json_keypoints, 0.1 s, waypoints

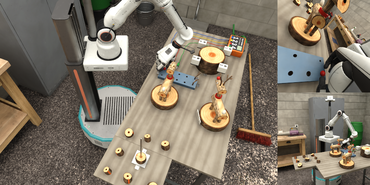R 443 -37 868, -9 11 -99, -82 -58 1, 18, tips 24 39 155, 24 95 156, 9 62 106, -14 57 94, -31 55 85. Base. Camera 244 -1112 2026, 1 60 -80, 100 -2 0
{"arm": {"points": [454.1, -50.7, 987.2, 459.0, -26.0, 868.3, 427.9, -47.9, 868.6], "thumb": [24.2, 38.8, 154.8], "index": [24.3, 94.6, 156.4], "middle": [8.7, 61.8, 105.5], "ring": [-14.2, 56.9, 94.2], "little": [-30.5, 55.4, 85.1]}, "base": [0.0, 0.0, 0.000]}

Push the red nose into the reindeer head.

{"arm": {"points": [453.5, -50.7, 985.7, 459.2, -25.8, 866.9, 427.7, -47.6, 866.9], "thumb": [23.6, 37.8, 154.8], "index": [24.0, 93.9, 156.7], "middle": [8.7, 61.8, 105.7], "ring": [-14.3, 57.1, 94.3], "little": [-30.0, 55.6, 84.3]}, "base": [0.1, -0.1, 0.000]}
